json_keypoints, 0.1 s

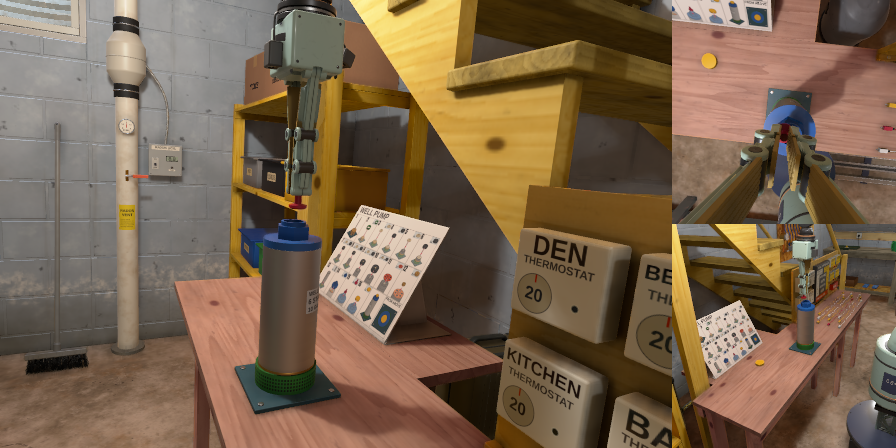R 186 -514 346, 1 -1 -100, -100 0 -1, 10. Camera -472 -287 386, 90 -41 -15, -40 -91 7
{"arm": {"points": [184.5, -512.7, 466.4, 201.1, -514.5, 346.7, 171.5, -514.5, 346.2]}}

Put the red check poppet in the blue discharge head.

{"arm": {"points": [176.7, -506.2, 456.5, 186.9, -506.3, 336.5, 166.4, -506.4, 336.5]}}
